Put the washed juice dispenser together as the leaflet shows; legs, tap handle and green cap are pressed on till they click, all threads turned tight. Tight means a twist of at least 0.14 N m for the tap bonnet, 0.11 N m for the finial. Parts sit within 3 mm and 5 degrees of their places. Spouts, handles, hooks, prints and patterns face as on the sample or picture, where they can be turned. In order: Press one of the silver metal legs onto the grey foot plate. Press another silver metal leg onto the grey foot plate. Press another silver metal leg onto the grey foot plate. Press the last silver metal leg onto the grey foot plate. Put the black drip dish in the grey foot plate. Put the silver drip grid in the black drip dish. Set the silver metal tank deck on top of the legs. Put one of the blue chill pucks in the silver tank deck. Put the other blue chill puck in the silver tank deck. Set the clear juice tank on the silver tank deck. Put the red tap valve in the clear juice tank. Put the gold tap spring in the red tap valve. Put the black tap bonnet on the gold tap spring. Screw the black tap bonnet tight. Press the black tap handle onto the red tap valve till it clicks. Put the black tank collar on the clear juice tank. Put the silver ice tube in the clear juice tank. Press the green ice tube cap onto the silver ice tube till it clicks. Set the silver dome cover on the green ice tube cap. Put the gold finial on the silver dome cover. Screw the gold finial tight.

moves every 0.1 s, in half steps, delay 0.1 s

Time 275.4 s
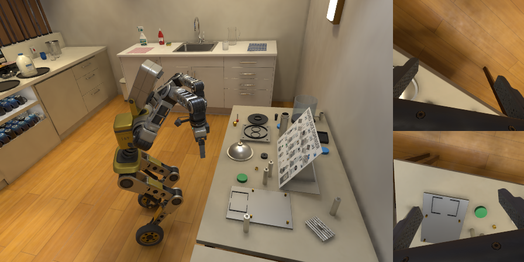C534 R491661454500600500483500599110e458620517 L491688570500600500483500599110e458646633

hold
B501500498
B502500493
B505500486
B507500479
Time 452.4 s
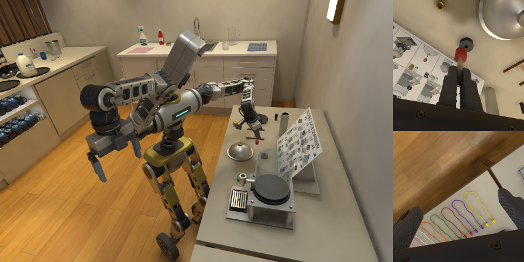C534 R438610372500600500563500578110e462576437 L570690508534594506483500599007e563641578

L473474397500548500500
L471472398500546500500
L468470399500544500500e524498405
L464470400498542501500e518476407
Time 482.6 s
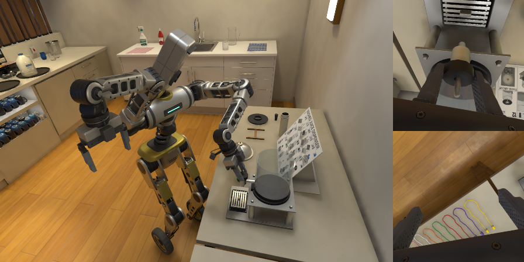C534 R427610383500600500563500578110e451575448 L537688435538590478549500587041e547616508

L498500501500588500500
L498500499500574500500
L499500498500556500500
L500500500500530500500
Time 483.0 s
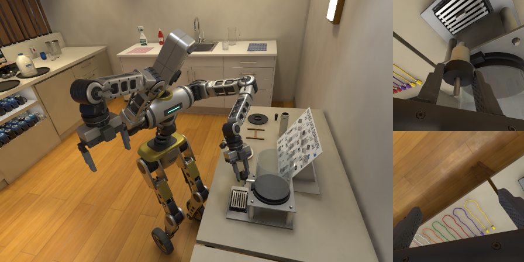C534 R427610383500600500563500578110e451575448 L537688435518590460592500540041e555617521

hold
hold
L500500500500500500510
hold
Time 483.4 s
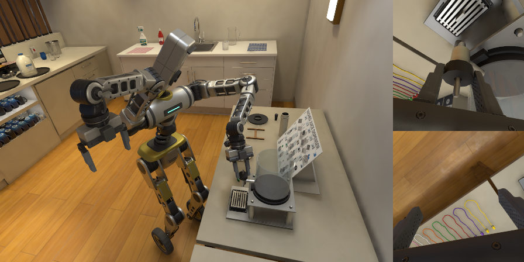C534 R427610383500600500563500578110e451575448 L537688435512590458596500528041e556618523

hold
hold
L500500500500496500500
L500500500500474500500e491490484
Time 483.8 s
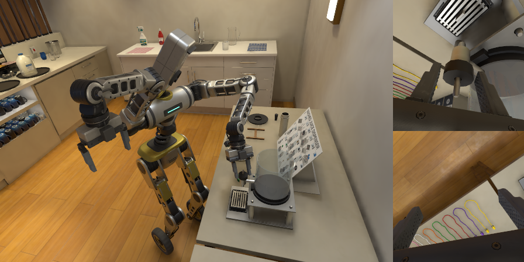C534 R427610383500600500563500578110e451575448 L537688435512590458596500528051e556618523

L500500500500448500500
L502500499502420499500
L502500501500400500500
L500500500500392500500e451494427
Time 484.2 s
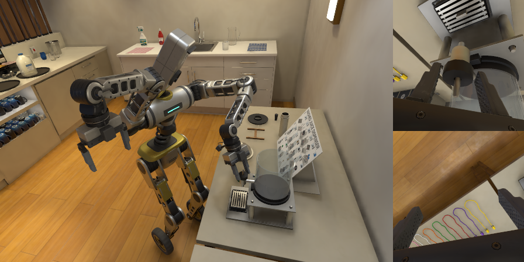C534 R427610383500600500563500578110e452575448 L537688435530590468573500568051e552616516

L501500502500390500500
L501500502500390500500
L499500502498390501500
L501500502500390500500
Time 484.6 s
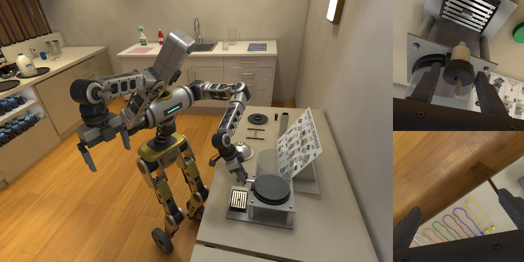C534 R427610383500600500563500578110e452575448 L537688436544590501499500600051e541617501

L501500502500394500500
L498500501499412498500
L500500500499436498487
L502500499500466500500
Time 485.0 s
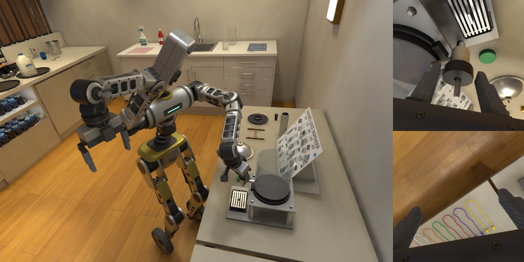C534 R427610383500600500563500578110e452575448 L537688436532590530433500574050e531624490

hold
hold
L502500499500504500500
L502500499500520500500
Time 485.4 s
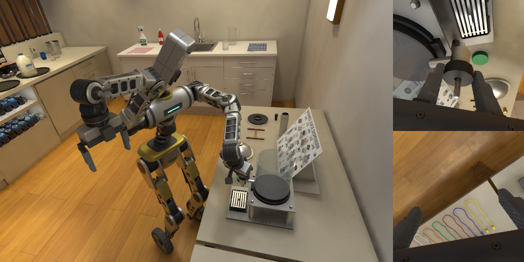C534 R427610383500600500563500578110e452575448 L537688436529590533426499567041e529626488

L502500499500544500500
L502500499498568501500
L502500499498582501500
L502500499500588500500
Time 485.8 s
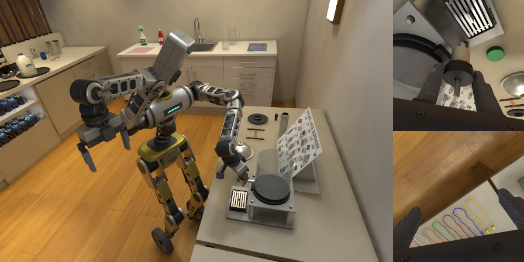C534 R427610383500600500563500578110e452575448 L537688436539590519458500591041e533622492

L501500498500590500500
L501500498500592500500
L499500498500592500500
L500500500500590500500
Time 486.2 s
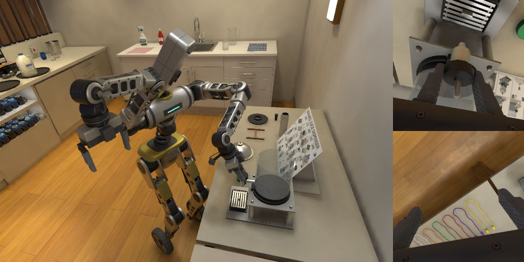C534 R427610383500600500563500578110e451575448 L537688436543590489526500597041e543617502

L500500500500590500500e539488559
L499500498500590500500
L498500499500588500500
L498500501500574500500
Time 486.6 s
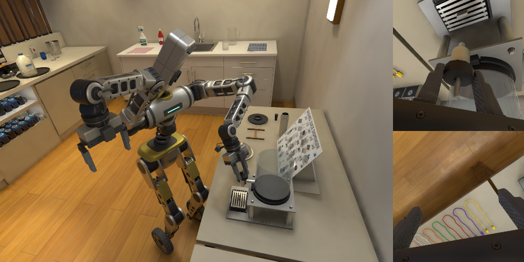C534 R427610383500600500563500578110e451575448 L537688435526590464581500558041e551615515

L500500500500556500510
L499500498500530500500
hold
hold
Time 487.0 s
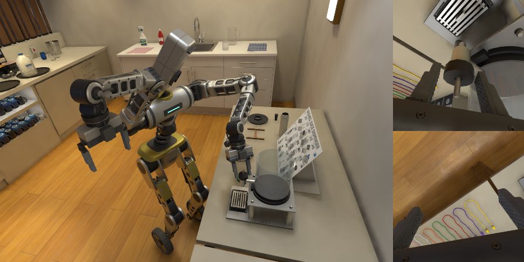C534 R427610383500600500563500578110e451575448 L537688435512590457596500527051e556618523

L501500502500496500500
L501500502500474500500
L502500499502448499500
L500500500502422499500
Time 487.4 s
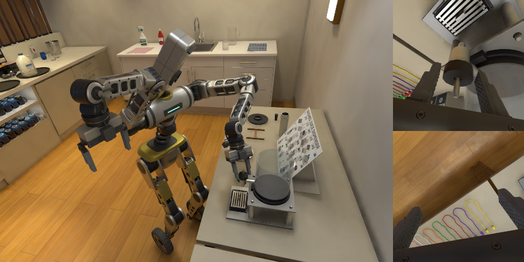C534 R427610383500600500563500578110e451575448 L537688436518590460591500540051e555617522

L500500500500400500500
L502500499500390500500
L502502501500390500500e447502428
L501502502500390500500
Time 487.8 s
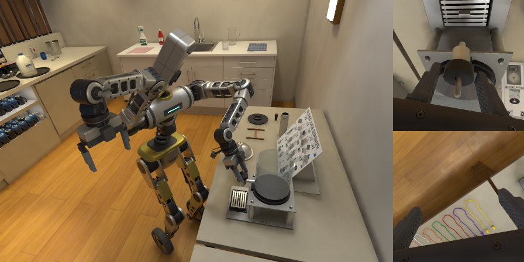C534 R427610383500600500563500578110e451575448 L537688435540590483540500592051e547616508

L499498502499390498500
L499500502498390499500
L501500502498394501500
L501500502500412500500
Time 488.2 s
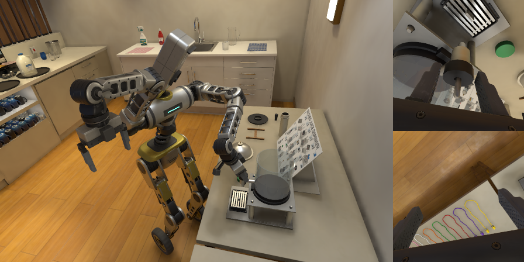C534 R427610383500600500563500578110e452575448 L537688436540590518458500591051e536620495

L500500500500436500487
L500500500500466500500
hold
L500500500499498498500
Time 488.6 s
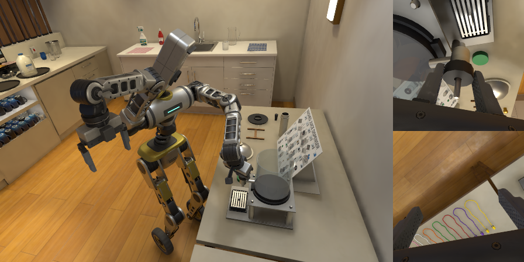C534 R427610383500600500563500578110e451575448 L537688436529590533426499567041e529626489

L500500500499504498500
L500500500500522500500
L502500499500544500500
L502500499500566500500
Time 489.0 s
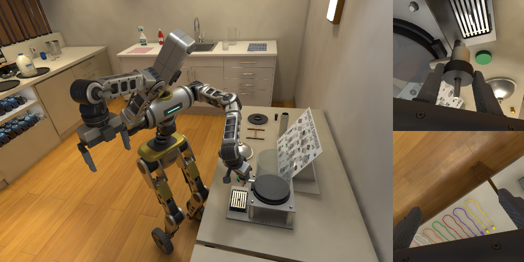C534 R427610383500600500563500578110e451575448 L537688436533590529434500575041e530625489

L501500498500582500500
L501500498500590500500
L501500498501592502500
L502500499501590502500
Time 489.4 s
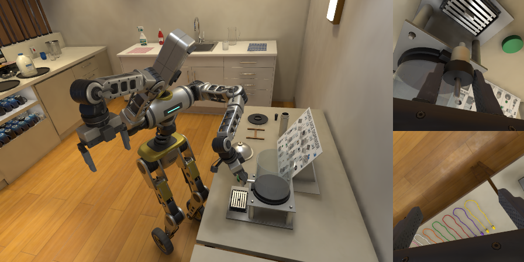C534 R427610383500600500563500578110e451575448 L537688436544590504491500600041e537619496

L500500500500590500500
L500500500500590500500
L499500498501590502500
L499500498500592500500e537496560
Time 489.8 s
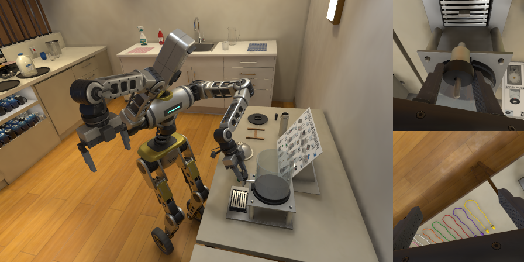C534 R427610383500600500563500578110e451575448 L537688436536590475557500582041e547616508

L498500499500588500500
L498500501500574500500
L498500501500556500500
L500500500500530500500
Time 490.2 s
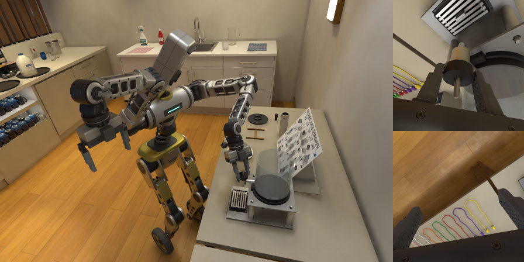C534 R427610383500600500563500578110e451575448 L537689436516590459594500535041e555617520

hold
hold
L500500500500500500510
L500500500500500500509
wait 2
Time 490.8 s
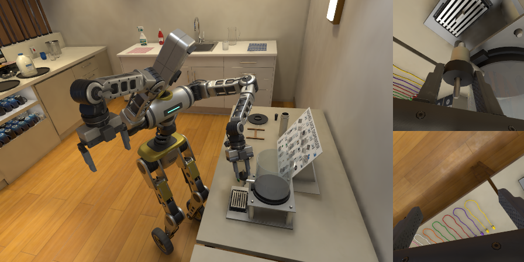C534 R427610383500600500563500578110e451575448 L537689436512590458596500527041e556618523

hold
hold
L500500500500496500500
L500500500500474500500
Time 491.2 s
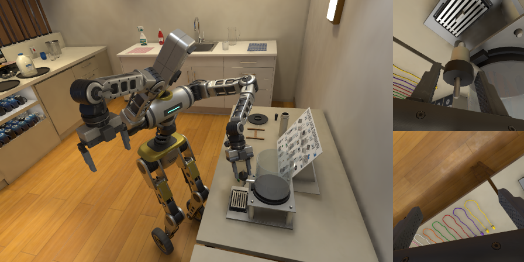C534 R427610383500600500563500578110e451575448 L537689436512590458596500528050e556618523

L500500500500448500500
L500500500500422500500
L502500499500400500500
L502500499500392500500e450496425
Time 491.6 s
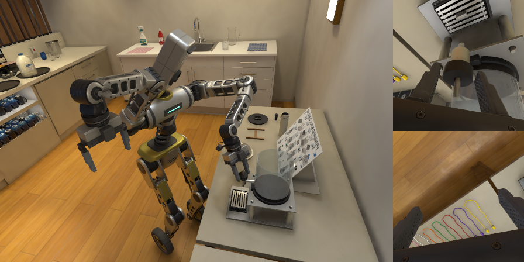C534 R427610383500600500563500578110e451575448 L537689436530590468574500568050e552616516

L501500502500390500500
L501500502500390500500
L501500502500390500500
L501500502500390500500
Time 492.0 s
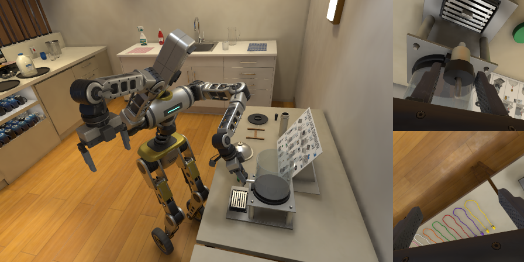C534 R427610383500600500563500578110e451575448 L537689436544590501499500600050e541617501

L499500502499394498500
L498500501499412498500
L500500500498436501487
L502500499498464501500
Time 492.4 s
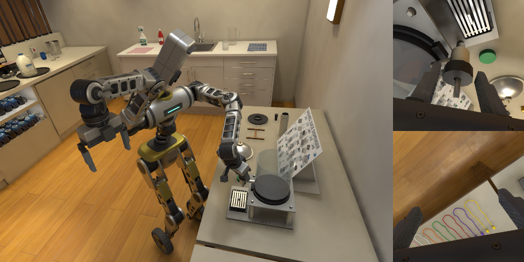C534 R427610383500600500563500578110e451575448 L537688436532590530433499574050e531624490

hold
hold
hold
hold
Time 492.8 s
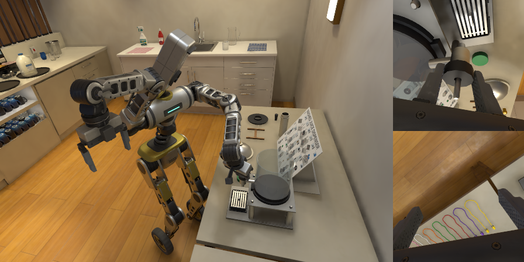C534 R427610383500600500563500578110e451575448 L537689436529590533426500567041e529626489

L502500499500504500500
L502500499500522500500
L502500499499544498500
L502500499500566500500
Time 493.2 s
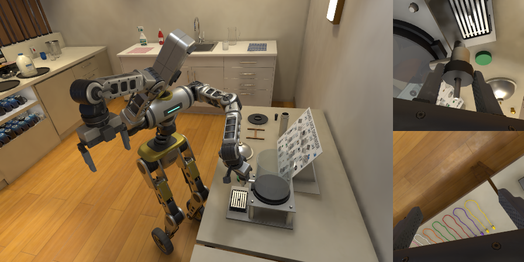C534 R427610383500600500563500578110e451575448 L537689436533590529434500575041e530625489

L502500499500582500500
L502500499500590500500
L500500500500590500500
L499500498500590500500
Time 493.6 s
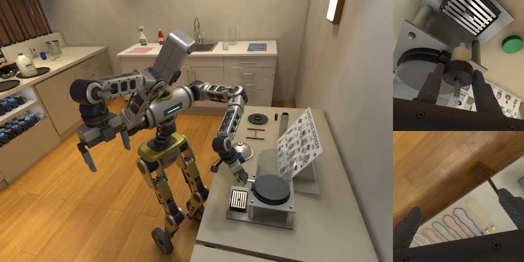C534 R427610383500600500563500578110e451575448 L537689436544590504491500600041e538620497

L499500498500590500500
L499500498500590500500e543484558
L500500500501592502500
L499500498501592502500
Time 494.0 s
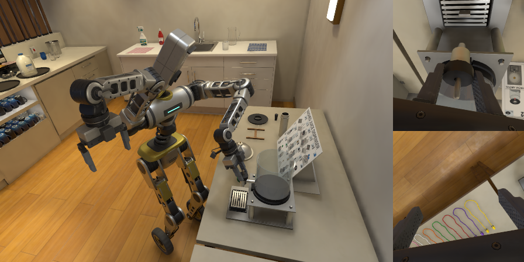C534 R427610383500600500563500578110e451575448 L537689436536590475557500582041e547616508

L498500499500588500500
L498500501500574500500
L498500501500554500510
L500500500500530500500
